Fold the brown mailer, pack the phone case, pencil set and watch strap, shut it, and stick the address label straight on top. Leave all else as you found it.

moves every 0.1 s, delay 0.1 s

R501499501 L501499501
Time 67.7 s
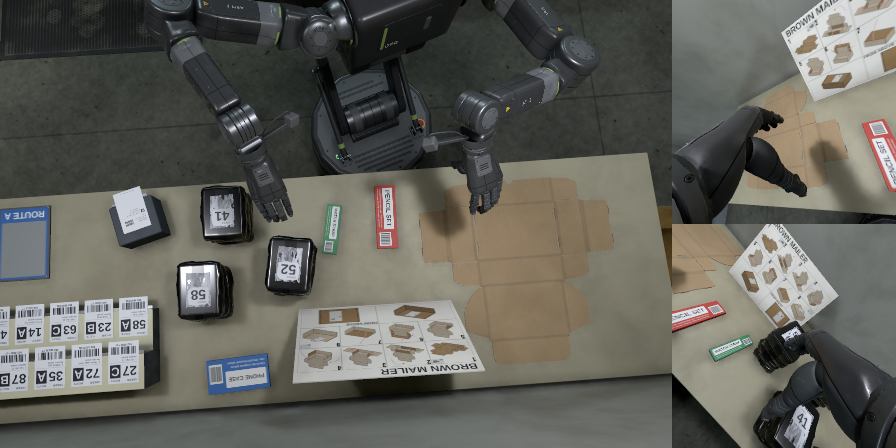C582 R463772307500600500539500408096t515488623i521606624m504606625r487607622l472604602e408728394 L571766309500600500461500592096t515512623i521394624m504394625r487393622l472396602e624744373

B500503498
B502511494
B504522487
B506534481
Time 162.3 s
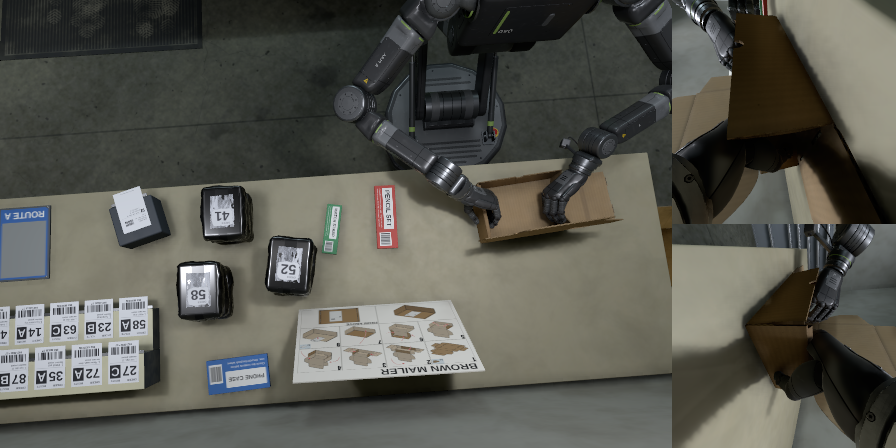C582 R596825299517572433597499523006t519539622i521561624m505560624r488559621l473562609e509800373 L650827303518559422595510530000t515459623i522446625m505448624r488450621l473447608e728796390

R503504498t499534482i499480492m499490496r500494497
R503507499
R503510498t497535480l500499500
R503513498495499499500
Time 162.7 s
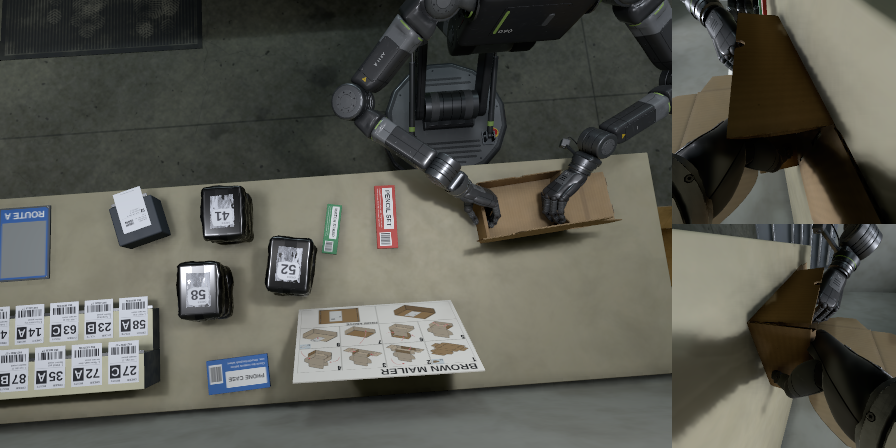C582 R596825299517568428597500523004t522539623i523558624m504558624r487557620l473560609e508801375 L649827303519559422595509530000t515459623i522446625m505448624r488450621l473447608e728796390

R502516498t500536478i497482492r501497499l500499500
R502517498l500499500
hold
R503517498l500499500
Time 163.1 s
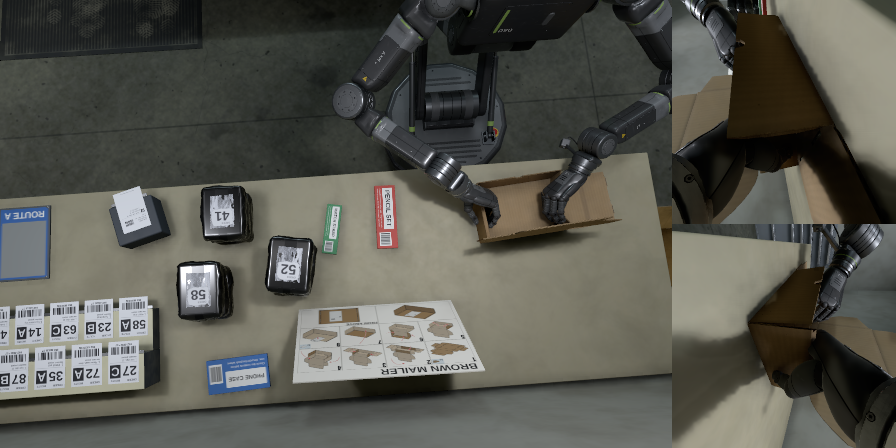C582 R596825299516568429598500522003t521540622i521557624m503557623r488557620l473559609e508802374 L649827303519559422595509530000t515459623i522446625m505448624r488450621l473447608e728796390

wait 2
Rt500530484i499486494m501495498r500498500l500499500
Rt499524489i500490496m501497499r500499500
Rt498520491i500492497m501498499
Rt498517493i500493498m500499499
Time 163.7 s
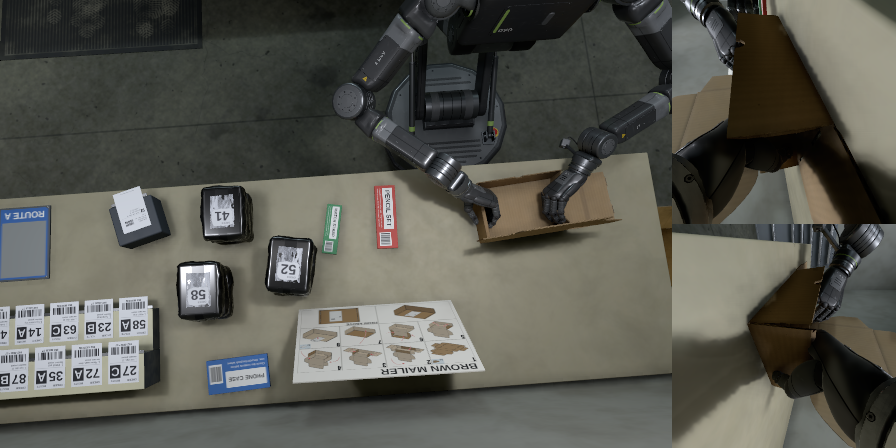C582 R596825299516568429598500522003t520539623i521557624m504557624r488557621l473558609e508802374 L649827303519559422595509530000t515459623i522446625m505448624r488450621l473447608e728796390

R503517498494498501500t497515494i499495498l500501500
R503517498494498504500t497514495m500499500
R503517498493498505500t497513496i500496499
R503517498493498506500t498512496m500499500
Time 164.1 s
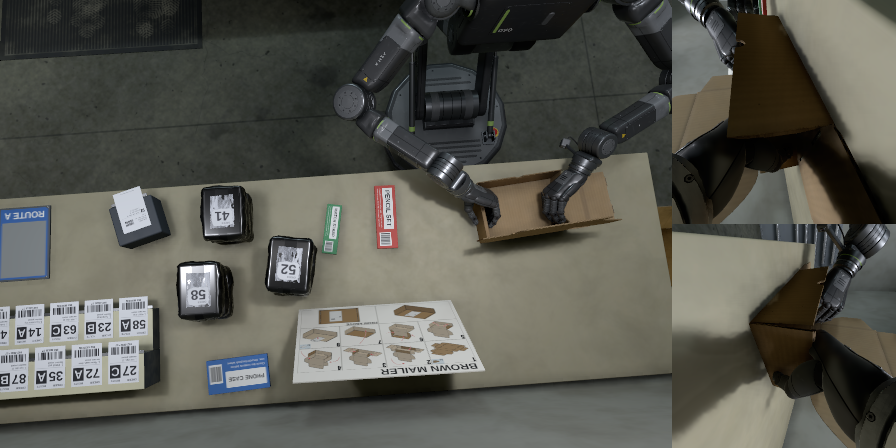C582 R596826299513568428597504522005t519538623i520558624m504558624r488557621l473558609e509801374 L649827303519560422595509530000t515459623i522446625m505448624r488450621l473447608e728796390

R503517498494498506500t498511496i500496499r500500501
R503517498494498506500m500500499
R503516498495499504500
Rt498511496m500501500r500498499
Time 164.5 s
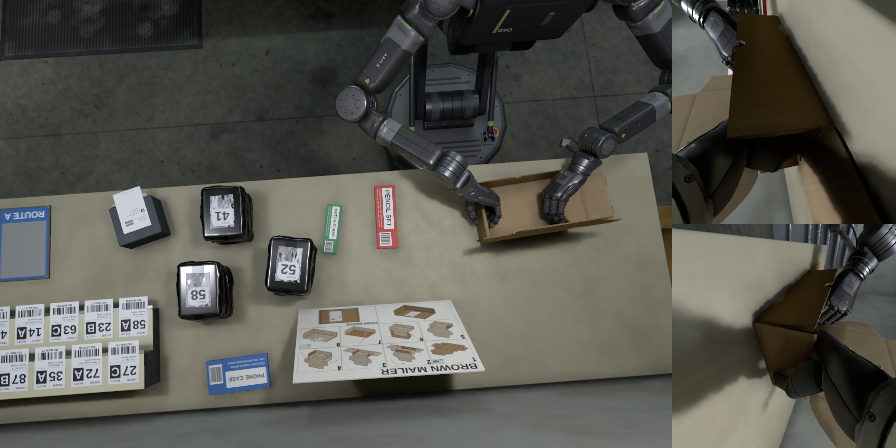C582 R596826299509567427596512523005t518538623i521558624m504558623r488557622l473559609e510801372 L649827303519560422595509530000t515459623i522446625m505448624r488450621l473447608e728796390

Rt498510497i500497499
hold
Rt499515495i500495498m500499500 Lt504468483i498519491m500507496r500503498
R501515497496499499500t501528487i499488495m500495498r500498499 L504512497t501489496i499507498m500503499r500501500l500501500
R501514497496499497500t503538478i499482492m501492497r500497499l500499500 L504510497t500501500i501500500m500499500r500499500l500499500
R501513498497499496500i499482492 L504508496t501501500i501499500m500499500l500498500
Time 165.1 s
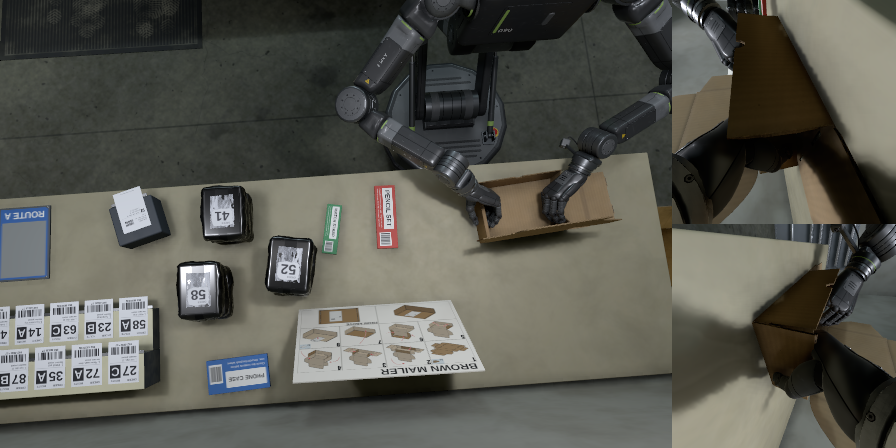C582 R596826299509567427597512523004t518538623i521557624m504557623r488555620l473559609e510801372 L649827303519560422595509530000t514459623i520446625m505448624r488449621l473447609e728796390

R501513498497499495500t503538477i500481491m500493497 L504506497t501501500i501499500m500498500r500498500
R501512497496499494500r501497499l500499500 L503504497t500501500i500498500m500498500r500497500l500497500
R501511498496498494500 L502502498t500505500i501495499m500494500r500492500l500493500
R500511498497498494500i496482492 L501500498t499512500i500488499m500488500r500488500l500490500
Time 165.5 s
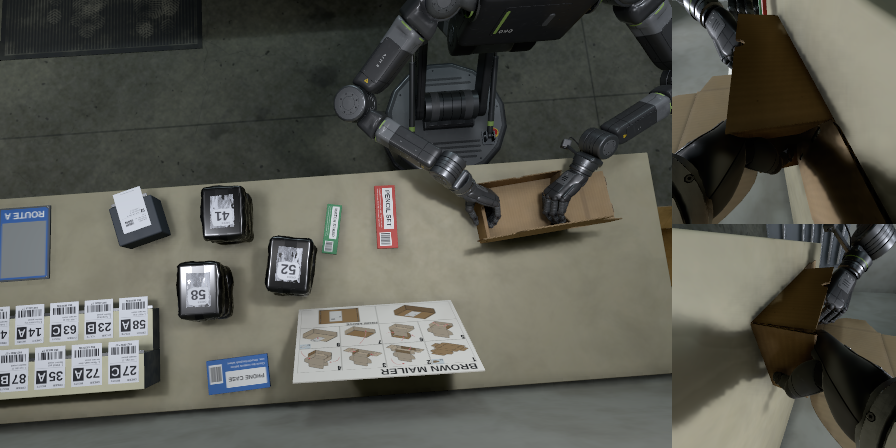C582 R597826299512567427597506522003t519538623i524556624m504556623r488555621l473557609e509802374 L650827303518559422595510529003t516463624i522443626m505446625r488447621l473445609e729796390

R500511498498498494500l500499500 L501499498t499516500i500488500m499487501l500491501
Lt499514500i499492500r500490500l499490501
Lt500509500i499498500
hold
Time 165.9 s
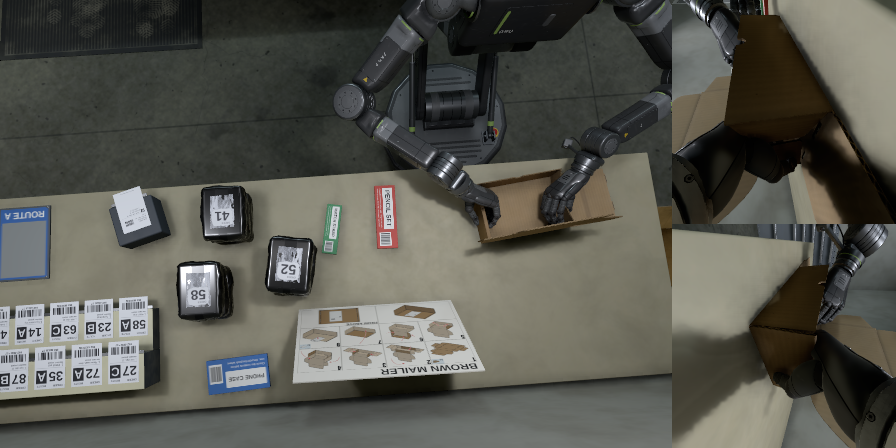C582 R597826299515567428598501521003t518538623i517556624m504556623r488556621l472556609e508802375 L651826303518558420595511529032t515478624i522431625m504432625r488434621l473433609e729796391

Lt501501500
Lt500498501
L499499499t500497501
L498482503t500496501
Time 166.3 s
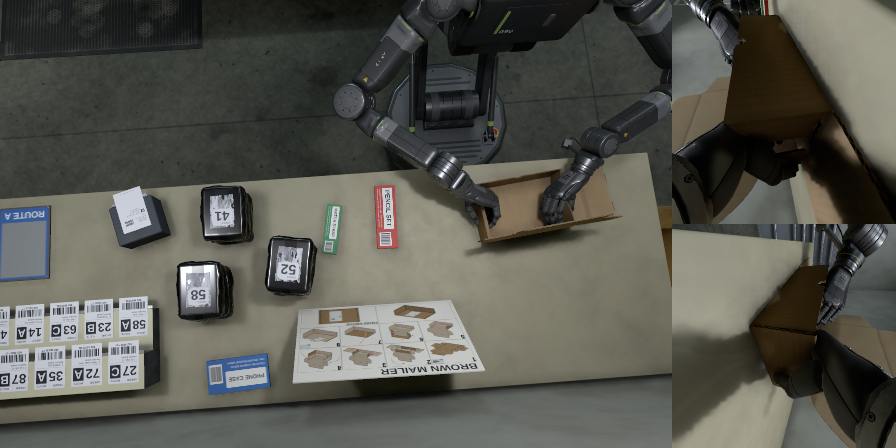C582 R597826299515567428598502521003t518538623i517556624m504556623r488556621l472556609e508802375 L651826303518557420595511528036t515482624i521431625m504431625r488431621l472429610e729796391

L497463508t501495500
L499455511t500495500
L503459511501500501500t500499499i500496500m500496500r500496500l500496500
L509469508506501504500t500507500i500490501m500490500r500490500l500490500
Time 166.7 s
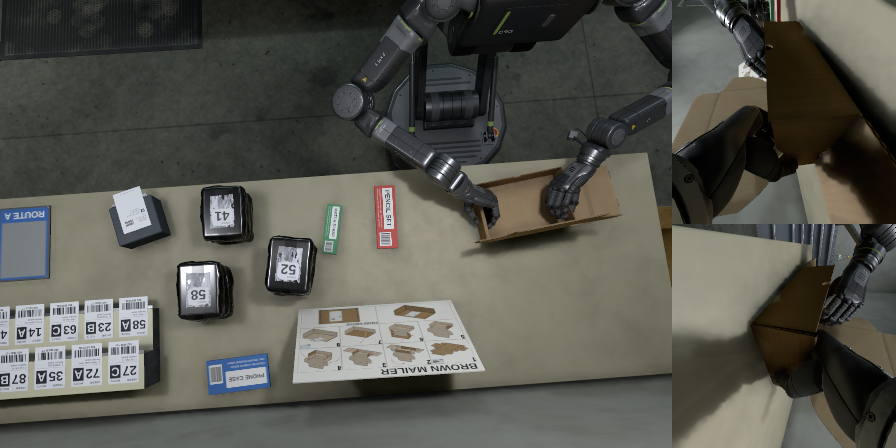C582 R596826299517567428597500523003t518539623i517557624m504557623r488556621l473556609e508802375 L650813306518557420595511528032t515478625i521431625m504431625r488431621l472429610e731790390

L515478506511502508500t500513500i500486500m500486500r500486500l500486500
L521488504514503510500m500489500
L526494502515503512500l500495499
L527497502516503512500i500498500
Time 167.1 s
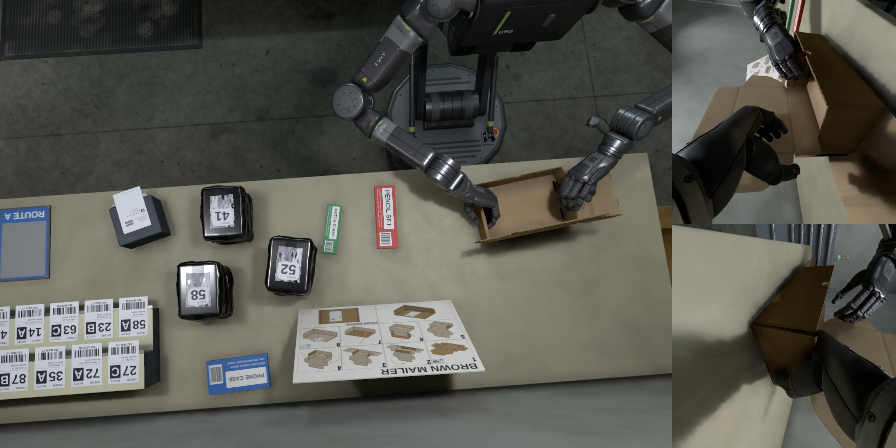C582 R597826299517567428597500523003t518539623i517557624m504557623r488556621l473556609e508802375 L655803310510568427595516528056t515488625i521418625m504418625r488417621l472414610e738780393

L527498502516503512500
L527498502516503513500t500501500
L527498502516502513500
L527499502516503512500
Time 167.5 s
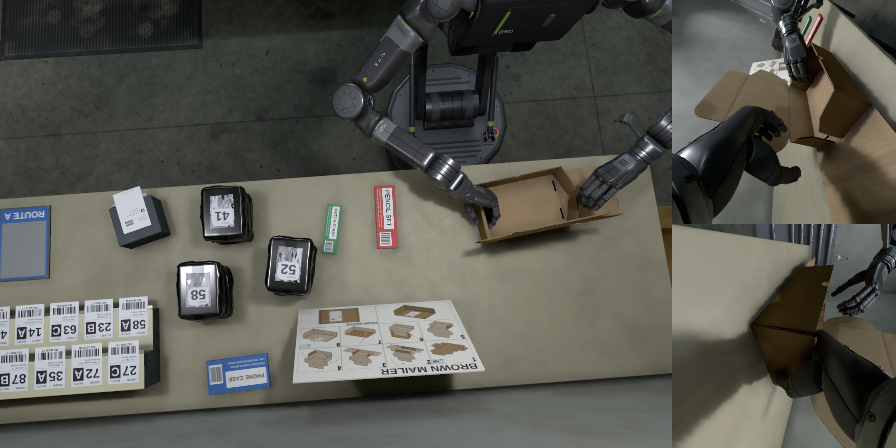C582 R597826299517567428597500523003t518539623i517557624m504557623r488556621l473556609e508802375 L666803312493582444592527528060t515490625i521416625m504416625r488416621l472413609e743772401

L526499502516503512500
L526499502516503513500
L526499502516503513500
L527500501516503512500
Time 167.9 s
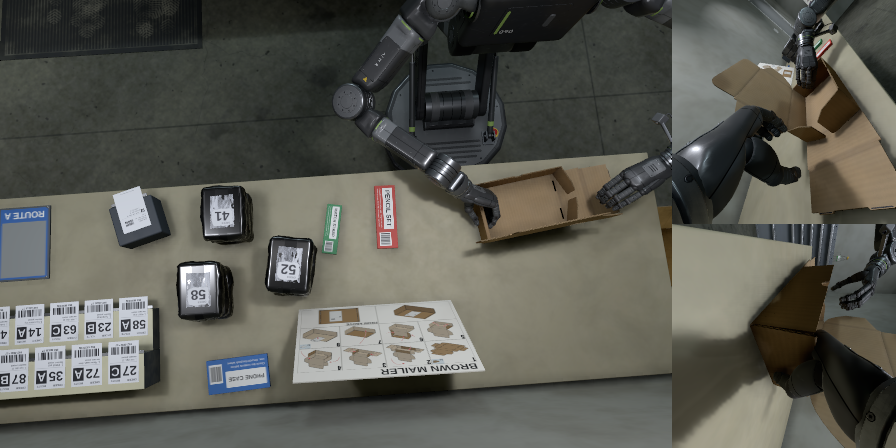C582 R597826299517567428597500523003t518539623i517557624m504557623r488556621l473556609e508802375 L677802314475590464587537532060t515491625i521416625m504416625r488416621l472413609e745772405

R500509499496500499500 L526503501514503512500
R499504500496500497500 L520517502508502510500
R499500501497500493500 L515533502502501508500e499513505
R497500501497500489500 L513541502498501506500e499514506
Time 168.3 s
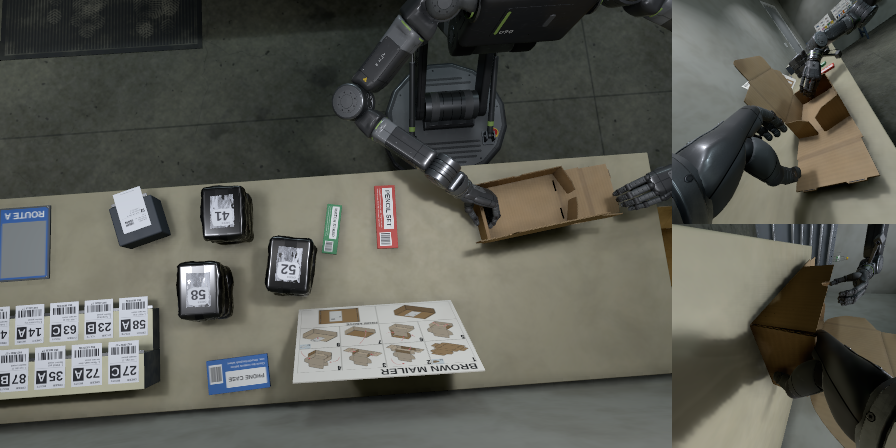C582 R597826299518567428597499524003t518539623i517557624m504557623r488556621l473556609e507802375 L687805316458589481581546536060t515491625i521416625m504416625r488416621l472413609e744775406

R496501500498500487500 L512539503497500505500
R497501500499501490500 L507525503
L502509501500500501500
R499502500 L500500500500500500500
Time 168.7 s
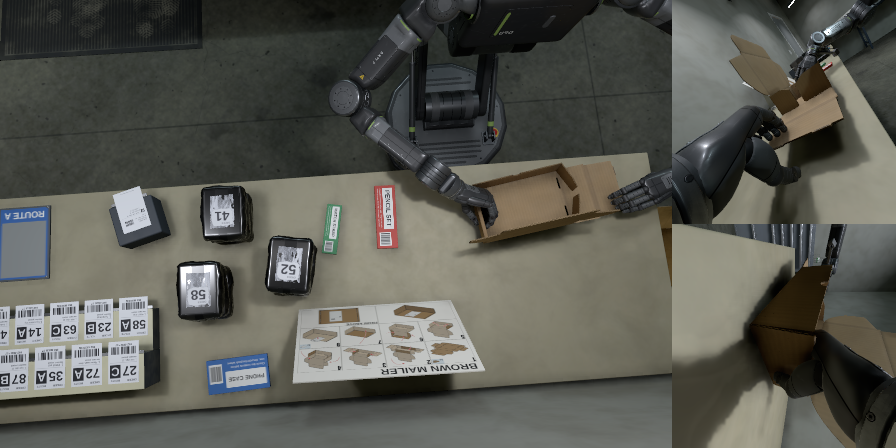C582 R596825299527564428596486523003t518539623i517557624m503557624r488556621l473556609e505803379 L692820317451585479578553534061t515491625i521416625m504415625r488416621l472413609e744781408

hold
L497499501500499500500
L485501506500497500500
L473503511500495500500m500501500
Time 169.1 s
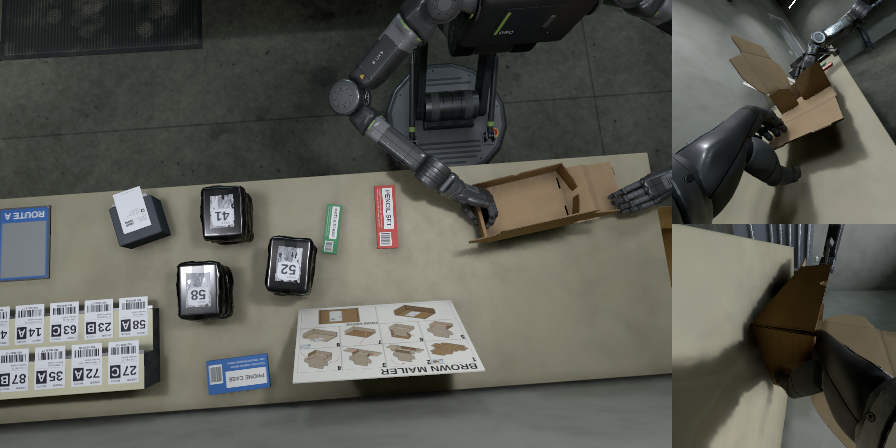C582 R596825299527564428596485523003t518539623i517557624m503557624r488556621l473556609e505803379 L692820317451585478577553534061t515491625i521416625m504415625r488416621l472413609e744781408

L472503508
R499502500498500499500 L478499501
R500502500497500502500 L485492498
R502502501497500506500 L490486498
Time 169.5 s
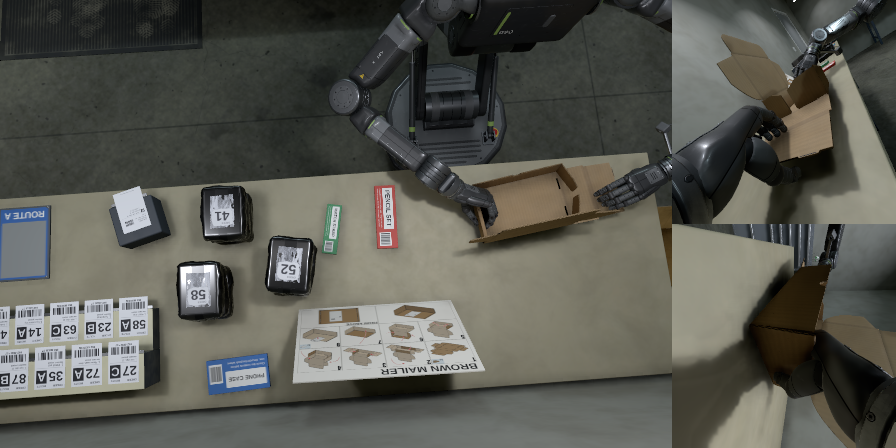C582 R596825299526564428596486523003t518539623i517557624m503557624r488556621l473556609e505803379 L682821319452585476576553538060t515491625i521416625m504416625r488416621l472413609e744782410

R503502501497500508500 L492482499
R504502501497500508500 L492481499
R503502501498500505500 L487476498e500490494
L480472496t500499500
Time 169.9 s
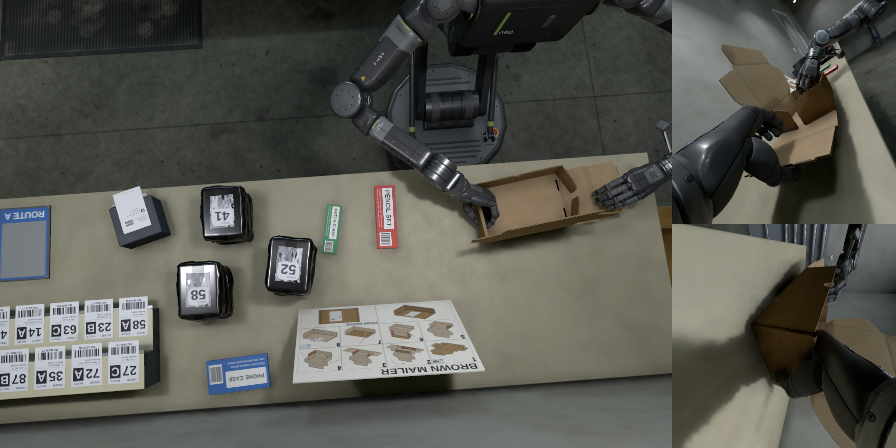C582 R596825299519565427597497523003t518539623i517557624m503557623r488555621l473556609e506802376 L678814318452585476576553538061t515492625i521416625m504416625r488416621l472413609e744780409

L470475495
L464483495t500498500
R501501501 L465491495t500497500
L469497495t501496500
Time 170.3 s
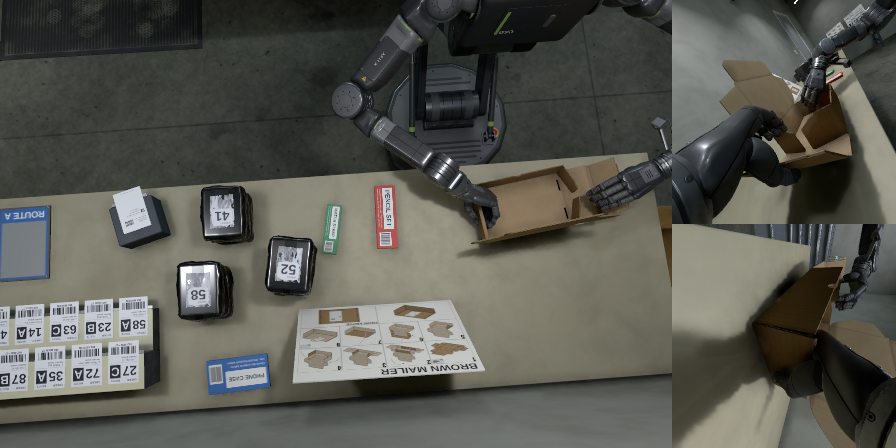C582 R597825299518565426597499523002t518539623i516557624m503556623r488554621l473556609e507802376 L668805316452585477576553538063t514494624i521416625m504416625r488416621l472413609e743777403

L473501497t503491500
L477502498500500501500t505487500e494500488
L483502499t507484500
L493499501t508482500
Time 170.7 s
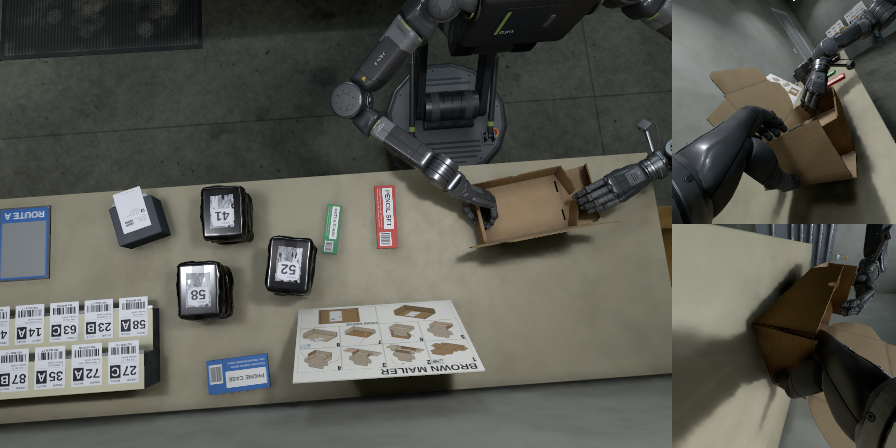C582 R595826298517565426597500523002t518538623i517556624m504555623r488554620l473556609e506802376 L659804314454585477576552538070t510501624i521416625m504416625r488416621l472413609e741777398

L510487504t508482500
L532474507t502492500i500503500m500503500r500503500l500504500
L543475511499500502500t499498500i500501500m500501500r500504500l500505500
L546486513499501503500t498495500i500504500m500502500r500506500l500505500
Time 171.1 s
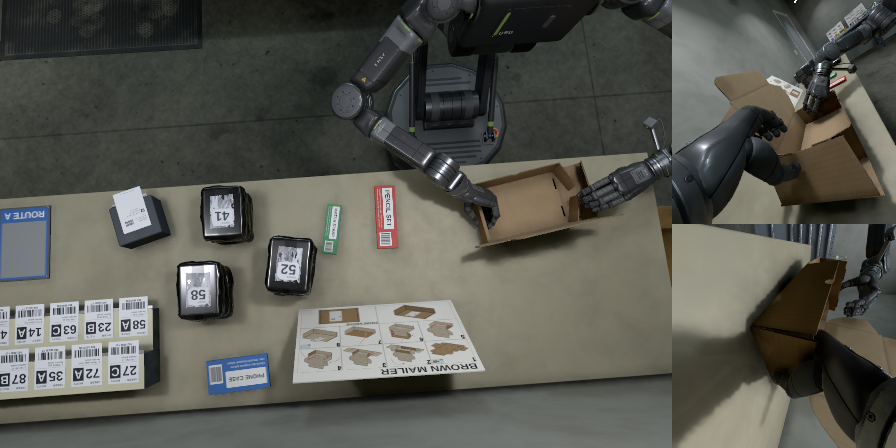C582 R597825298518565426597499523003t518539623i517557624m503556623r488555621l473556609e507802376 L663799315453585476576553538053t518484624i521416625m504417625r488416621l472415609e742775401

L547500514499502504500t499494500i500505500m500503500r500502500l500501500
L546510515498503505500t499493500i500505500e509498526
L546515516498503505500t499505501i500501500
L543515516498503505500
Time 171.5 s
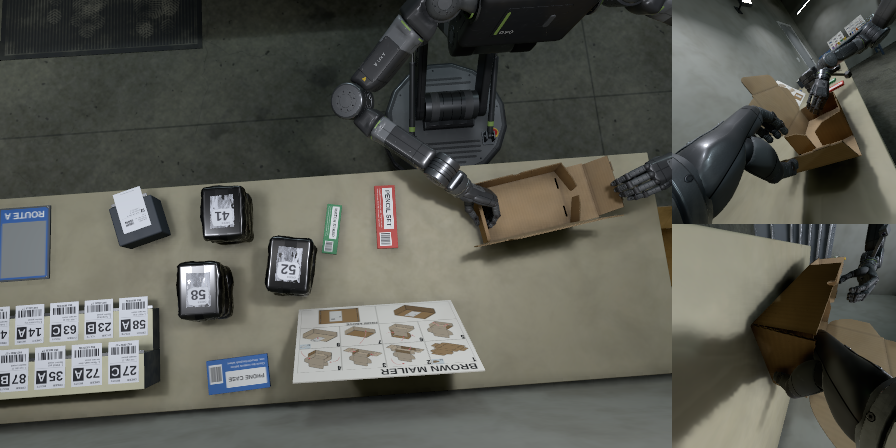C582 R597825299518565426597499523003t518539623i516557624m503556623r488555621l473556609e507802376 L685798322447581476573559534042t516478624i521422625m504420626r488420621l472418609e748773415

L527509511
L509503504
hold
hold
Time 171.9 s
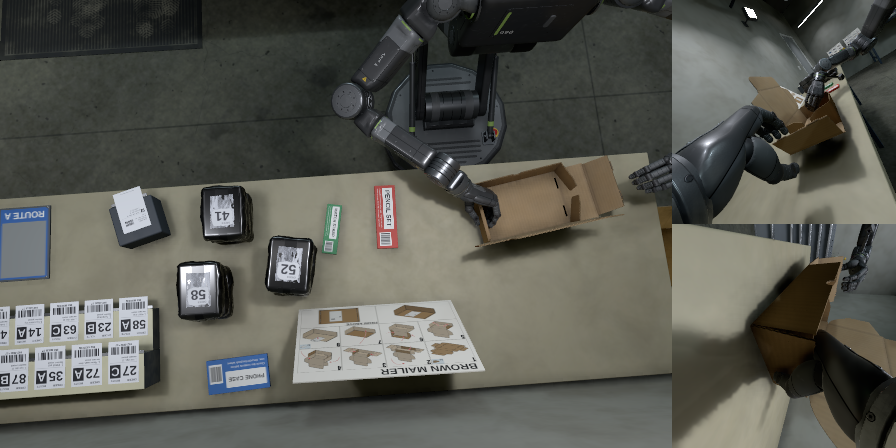C582 R597825299518565426597499523003t518539623i516557624m503556623r488555621l473556609e507802376 L694801326443578475572562532049t515485625i521421625m504420625r488420621l472418609e748773418

L499499501500500500500
L499499501
R500501501 L500502501
R500503500499502500500 L502508502
